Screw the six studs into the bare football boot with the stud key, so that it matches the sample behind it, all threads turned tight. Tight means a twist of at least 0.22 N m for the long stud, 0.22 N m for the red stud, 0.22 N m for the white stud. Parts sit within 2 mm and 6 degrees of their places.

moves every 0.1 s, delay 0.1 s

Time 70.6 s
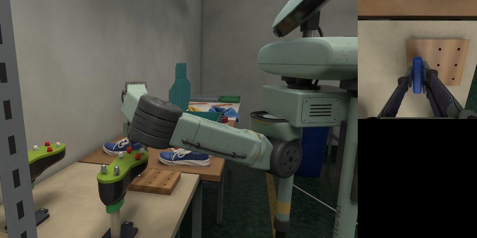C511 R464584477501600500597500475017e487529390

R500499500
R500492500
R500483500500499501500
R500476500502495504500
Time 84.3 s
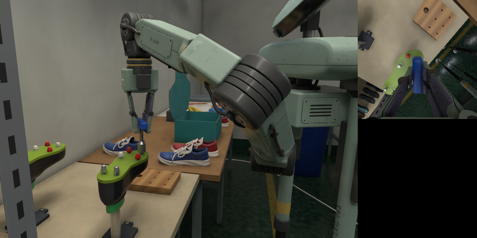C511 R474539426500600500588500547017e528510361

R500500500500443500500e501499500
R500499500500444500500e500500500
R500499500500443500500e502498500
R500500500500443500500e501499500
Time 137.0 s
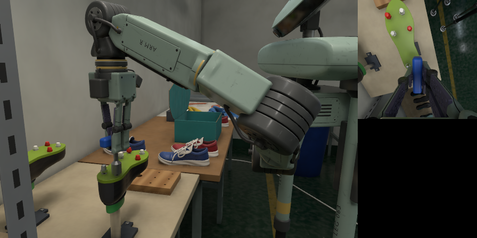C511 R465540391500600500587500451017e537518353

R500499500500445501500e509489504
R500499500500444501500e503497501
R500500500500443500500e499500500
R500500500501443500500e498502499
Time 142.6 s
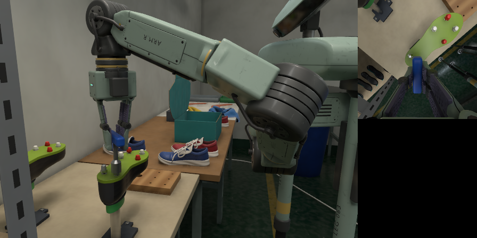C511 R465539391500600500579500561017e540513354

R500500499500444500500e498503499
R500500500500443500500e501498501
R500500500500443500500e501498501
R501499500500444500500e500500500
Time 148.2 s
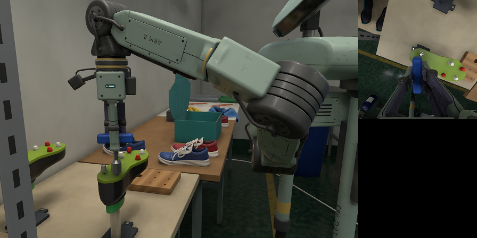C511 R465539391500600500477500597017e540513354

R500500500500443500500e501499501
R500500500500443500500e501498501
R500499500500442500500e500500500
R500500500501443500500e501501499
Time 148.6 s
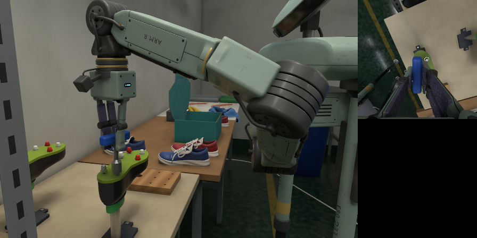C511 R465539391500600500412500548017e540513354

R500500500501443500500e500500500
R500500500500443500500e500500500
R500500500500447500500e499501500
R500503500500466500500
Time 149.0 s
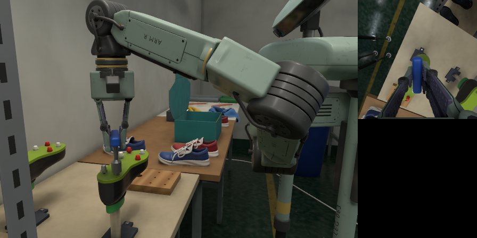C511 R465539391500600500405500467017e540513354

R500505500
R500504500500498500500
hold
hold
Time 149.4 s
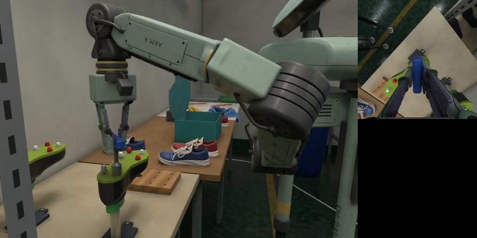C511 R465541391500600500414500449017e541513354

hold
R500499500500521500500
R500500500500543500500
R500500500500553500500
R500500500500553500500e493511496
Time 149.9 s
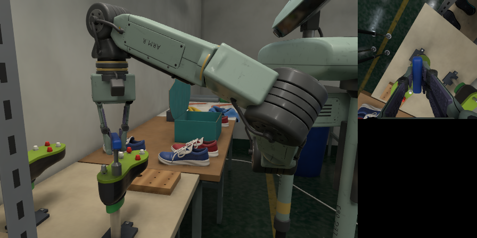C511 R465541391500600500403500476017e539516353

R500500500500552500500e497504499
R500500500500552500500e499501500
R500500500500553500500e500499500
R500500500500553500500e499501499
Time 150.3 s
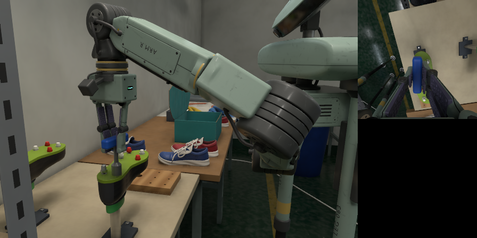C511 R465541391500600500414500551017e536520352

R500500500500553500500e500500500
R500500500500552500500e499501500
R500500500500552500500e500500500
R500500500500554500500e500500500
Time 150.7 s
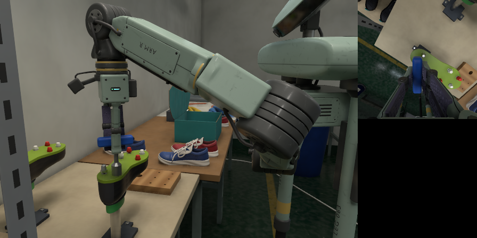C511 R465541391500600500474500596017e536520352

R500500500500553500500e501498501
R500500500500553500500e502498501
R500500500500553500500e502498500
R500500500500552500500e499502499
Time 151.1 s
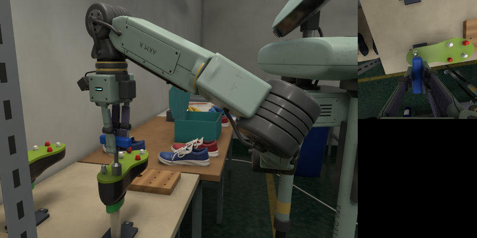C511 R465541391500600500550500586017e537519352

R500500500500553500500e500500500
R500501500500553500500e499502500
R500500500500554500500e500501500
R500500500500552500500e500499500
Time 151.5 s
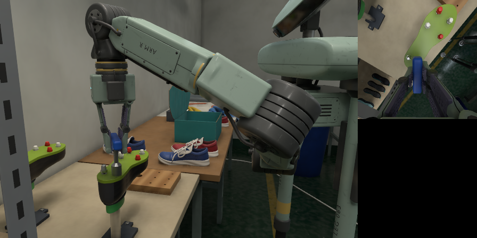C511 R465541391500600500596500527017e536520352

R500500500500552500500e499501499
R500500500500553501500e500500500
R500500500500554500500e499501500
R500500501500553500500e499500500
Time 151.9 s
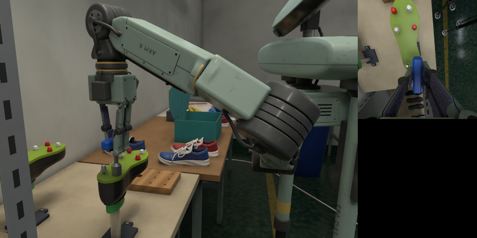C511 R465541391500600500587500452017e536520352

R500500501499553500500e500499500
R500500500500550500500e499501500
R500500500500538500500
R500500500500524500500
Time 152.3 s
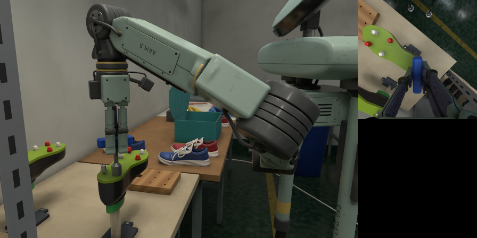C511 R465541391500600500530500405017e536520352

R500500500500511500500
hold
hold
R500497500500495500500
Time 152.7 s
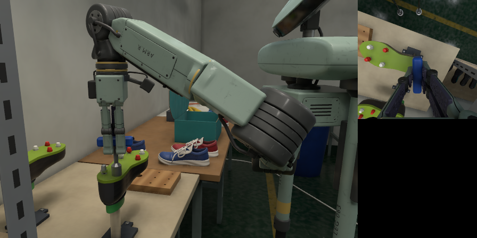C511 R465541391500600500508500400017e534522351

R500495500500487500500
R500495500500470500500e510484505
R500498500500455500500e515478507
R500499500500448501500
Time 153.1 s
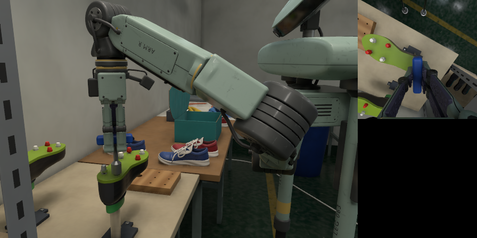C511 R465540391500600500530500405017e536519352

R500499500501446501500e509488504
R500500500501444500500e502498500
R500500500501446500500e501498501
R500500500500445500500e500499501
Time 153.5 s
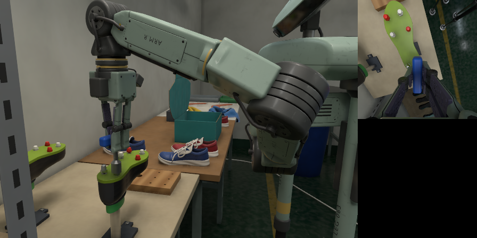C511 R465540391500600500589500453017e540513354

R500499500500445500500e500502499
R500500500500446500500e499502499
R500500500500446500500e499500500
R500499500500446500500e500500500
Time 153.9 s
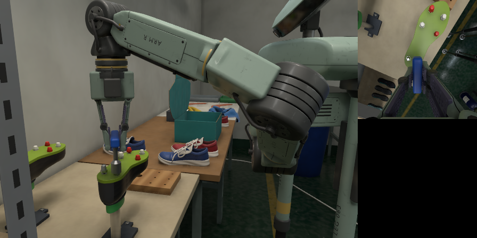C511 R465540391500600500595500533017e540513354

R500499500500445500500e500499500
R500500500500445500500e500500500
R500500500500444500500e500500500
R500500500500445500500e501500500
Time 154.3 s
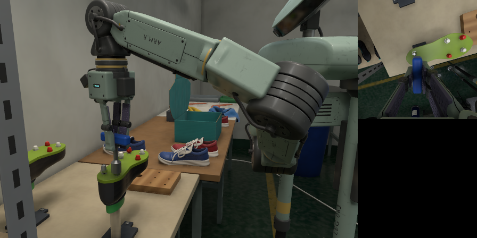C511 R465540391500600500543500590017e540513354

R500499500500445500500e500500500
R500500500500445500500e498503499
R500500500500446500500e501500500
R500500500500445500500e502498501
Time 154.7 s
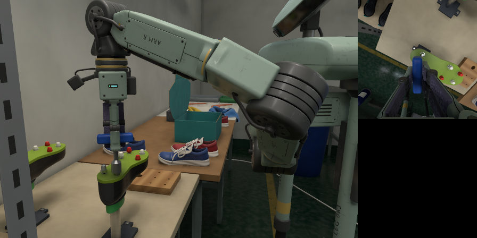C511 R465540391500600500465500594017e540513354

R501499501500444500500e499502499
R500499500501445500500e501500500
R500500500501446500500e502498501
R500500500500446500500e499501499
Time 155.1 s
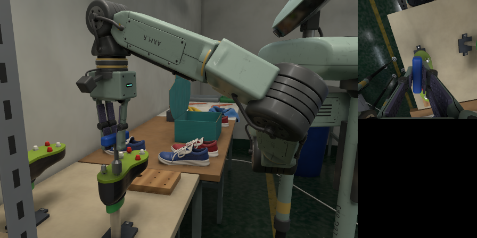C511 R465540391500600500408500539017e540513354

R500500500500446500500e500499500
R500500500500446500500e501498501
R500500500500448500500e501498501
R500502500500467500500
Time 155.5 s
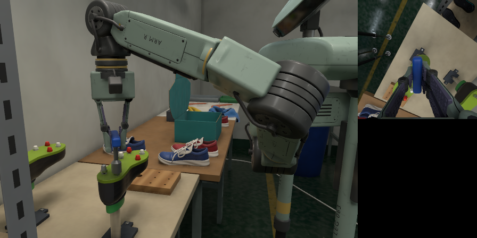C511 R465540391500600500408500461017e541513354

R500505500
R500504500500498500500
hold
hold
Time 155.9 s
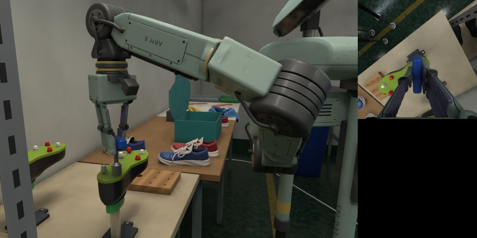C511 R465541391500600500423500436017e541512354

hold
R500500500500522500500
R500500500500543500500e486522492
R500500500500551500500
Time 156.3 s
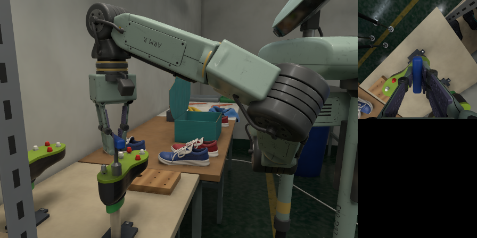C511 R465541391500600500411500454017e540514354

R500500500501553500500e492513496
R500500500500552500500e500500500
R500500501500553500500e500500500
R500500500500554500500e501499500
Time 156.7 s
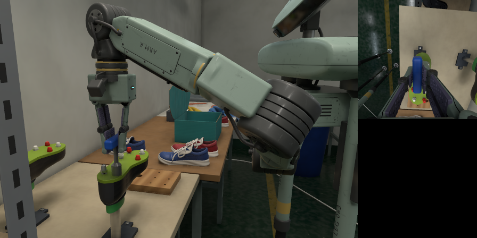C511 R465541391500600500404500528017e537519352

R500500500500553500500e499501500
R500500500500552500500e500500500
R500500500500552500500e500499500
R500500500500553500500e499502499
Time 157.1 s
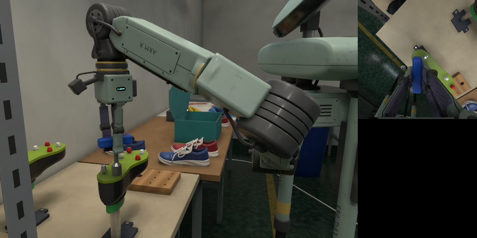C511 R465541391500600500452500587017e536519352

R500500500500553500500e500500500
R500500500500553500500e499501500
R500500500500553500500e500501500
R500500500500553500500e500500500
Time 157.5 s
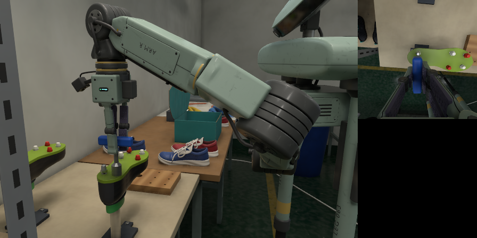C511 R465541391500600500527500596017e536520352

R500500500500553500500e501499500
R500500500500554500500e502498500
R500500500500552500500e502497501
R500500500500553500500e499501500
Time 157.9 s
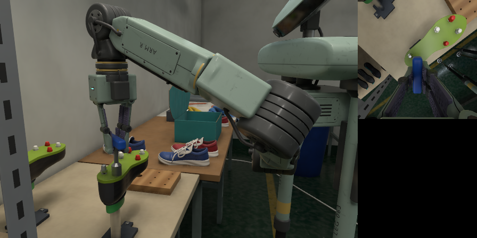C511 R465541391500600500587500550017e536519352

R500500500500552500500e500500500
R500500500500553500500e499502499
R500500500500553500500e499501500
R500500500500554500500e500500500
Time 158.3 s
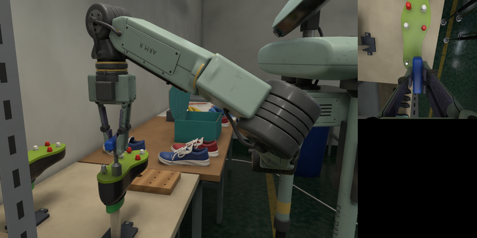C511 R465541391500600500597500475017e536520352

R500500500500552500500e500502499
R500500500500545500500e500500500
R500500501500538500500e501498501
R500500501500529500500
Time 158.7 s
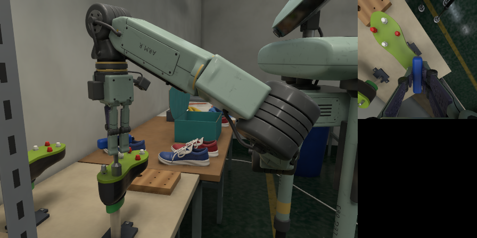C511 R465541391500600500558500418017e536520352

R500500500500524500500e500500500
R500500500500519500500e504495501
R500500500500515500500
R500500500500510500500
